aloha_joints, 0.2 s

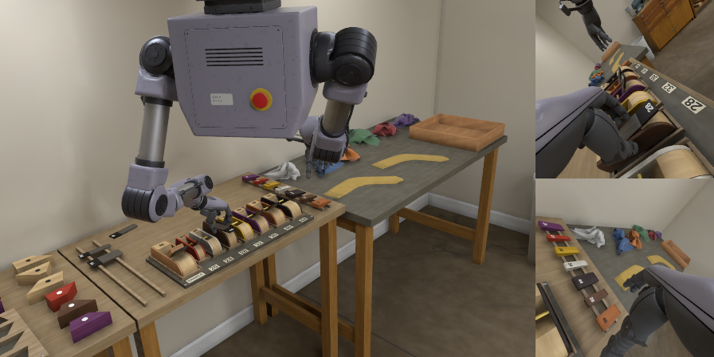R joints 31 -15 57 160 56 -163, 627 -9 1017, -6 4 -100, 99 -11 -6, 96, tips 15 -12 123, 26 105 124, 5 106 125, -16 106 122, -40 102 103. L joints -27 7 106 30 -38 -44, 324 260 919, 18 4 -98, -85 51 -13, 35, tips 15 -22 124, 23 -72 125, 5 -72 125, -12 -42 56, -28 -40 52. Torso joints 787. Base. Camera -1018 -349 1698, 88 28 -39, 28 -96 -6
[-0.467, 0.129, 1.850, 0.526, -0.668, -0.768, 0.37, 0.015, -0.022, 0.124, 0.023, -0.072, 0.125, 0.005, -0.072, 0.125, -0.012, -0.042, 0.056, -0.028, -0.040, 0.052, 0.544, -0.263, 0.993, 2.788, 0.979, -2.838, 1.00, 0.015, -0.012, 0.123, 0.026, 0.105, 0.124, 0.005, 0.106, 0.125, -0.016, 0.106, 0.122, -0.040, 0.102, 0.103, 0.787, 0.000, 0.000, 0.000]

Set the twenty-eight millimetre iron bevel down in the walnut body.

[-0.458, 0.136, 1.835, 0.560, -0.674, -0.771, 0.22, 0.023, -0.074, 0.097, 0.021, -0.045, 0.115, 0.005, -0.047, 0.114, -0.012, -0.042, 0.056, -0.027, -0.039, 0.052, 0.546, -0.264, 0.990, 2.788, 0.978, -2.837, 1.00, 0.015, -0.012, 0.123, 0.026, 0.105, 0.124, 0.005, 0.106, 0.125, -0.016, 0.106, 0.122, -0.040, 0.102, 0.103, 0.787, 0.000, 0.000, 0.000]
